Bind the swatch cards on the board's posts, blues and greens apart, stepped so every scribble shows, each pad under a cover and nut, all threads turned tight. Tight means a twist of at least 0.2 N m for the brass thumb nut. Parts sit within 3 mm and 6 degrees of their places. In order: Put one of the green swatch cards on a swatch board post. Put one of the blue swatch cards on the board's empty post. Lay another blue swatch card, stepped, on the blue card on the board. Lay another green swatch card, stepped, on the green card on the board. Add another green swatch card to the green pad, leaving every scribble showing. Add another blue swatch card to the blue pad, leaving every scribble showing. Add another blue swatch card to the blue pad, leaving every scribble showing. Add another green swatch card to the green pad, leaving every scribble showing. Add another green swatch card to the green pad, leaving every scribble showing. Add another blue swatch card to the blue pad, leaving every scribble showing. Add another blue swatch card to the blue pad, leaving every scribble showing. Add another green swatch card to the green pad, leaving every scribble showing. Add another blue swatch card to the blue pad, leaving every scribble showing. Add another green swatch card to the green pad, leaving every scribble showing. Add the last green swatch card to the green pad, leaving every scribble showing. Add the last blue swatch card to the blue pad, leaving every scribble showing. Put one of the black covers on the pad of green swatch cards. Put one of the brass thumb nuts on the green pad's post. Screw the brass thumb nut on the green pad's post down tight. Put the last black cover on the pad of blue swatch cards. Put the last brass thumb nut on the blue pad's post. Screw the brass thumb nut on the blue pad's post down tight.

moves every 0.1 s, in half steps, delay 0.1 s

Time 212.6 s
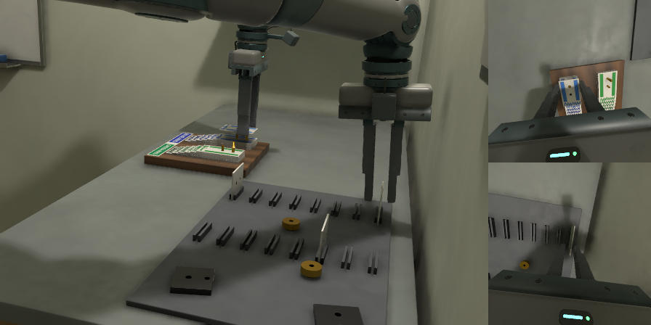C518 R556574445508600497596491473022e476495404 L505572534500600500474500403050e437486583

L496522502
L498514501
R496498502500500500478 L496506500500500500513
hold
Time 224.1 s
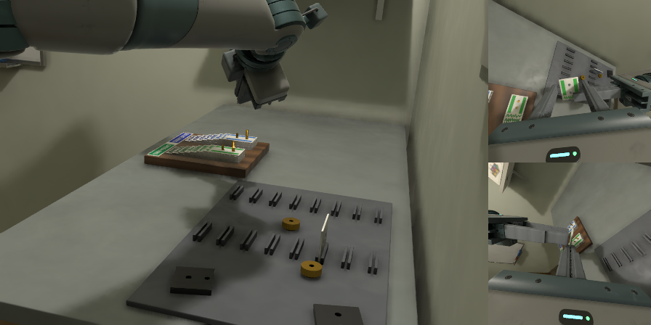C518 R501541474491551586541580456001e445501358 L508538478540580456509449414063e437474580

L501502497499498498482
hold
hold
hold
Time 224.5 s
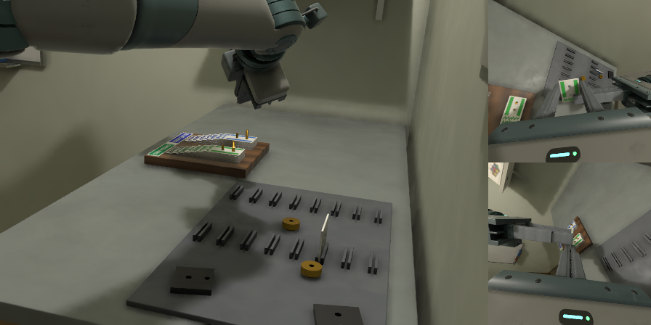C518 R501541474492551586541580456001e445501358 L509540477541580456509449415050e437475579

R496498502500500500520 L496498502500500500494
hold
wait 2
R497496499 L497500503
R499486483 L492508512506506504500
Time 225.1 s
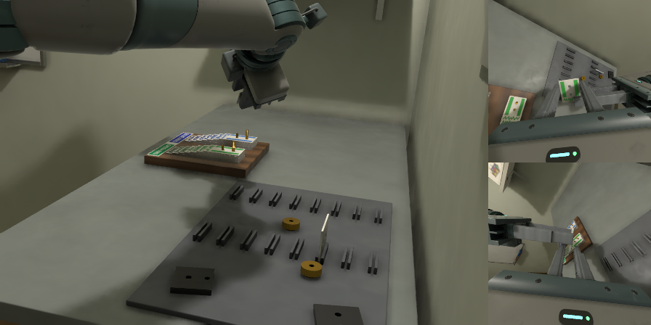C518 R501541474491551586541580456021e445501358 L509540477541580456509449415050e437475579

R503478462497498499500 L486520528515512509500
R510480434489492494500 L479534547525520513500
R519490415479484487500 L473548562532526518500
R528510406468474482500e516480512 L468558576538530522500
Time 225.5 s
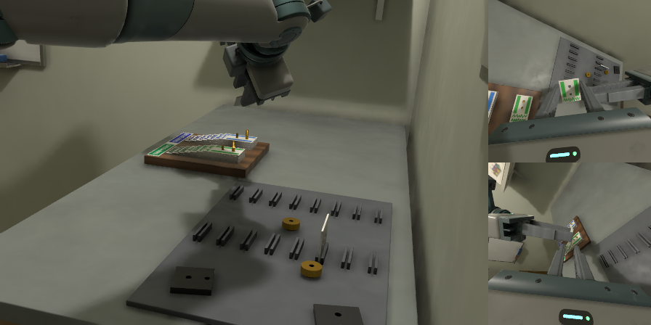C518 R502539468491553584542579455021e443500356 L508543481535585460505456410050e437476579

R537528405460468478500e531480526 L465562583544534524500
R541540405455464476500 L465564588544536526500
R542542403451462474500 L466562590544534526500
R544540402451460474500 L467560583541532523500
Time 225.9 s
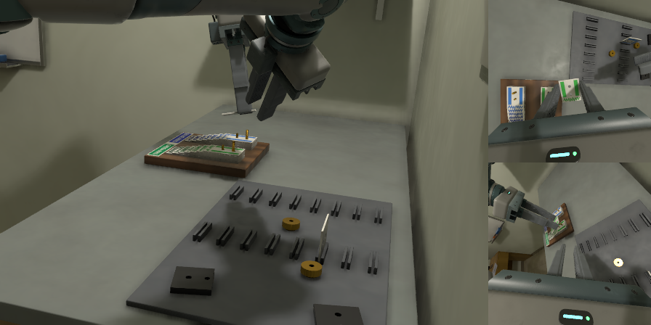C518 R508542451485571569559562449021e446496359 L503554495516596478491479403050e438477576

R543540400450462472500 L471558572537528519500
R545538399450462472500 L480552548525520513500
R547538398450462472500 L488544527514510507500
R549536399451462474500 L494528511
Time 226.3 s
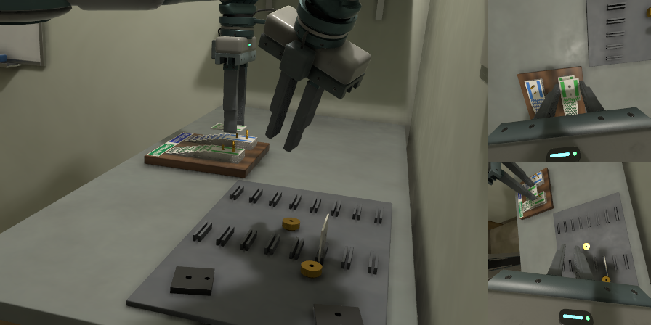C518 R516550433485590542580536451021e451494363 L498565508501600498475498403050e440480571

R547538400451462474500
R545544410454464475500e513494514
R538550422460470478500
R525552447473480484500
